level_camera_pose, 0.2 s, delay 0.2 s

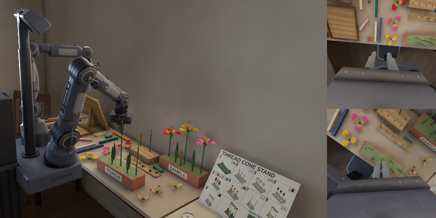R -177 640 1555, 3 95 32, 99 0 -11, 4. L -439 490 1839, -1 100 0, 69 0 -72, 32. Base. Camera 925, 2 30 95, 100 -8 0
R456660639503595532599500489004 L390622710499600500569500428032 B500500500

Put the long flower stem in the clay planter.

R456660639503595532599500489014
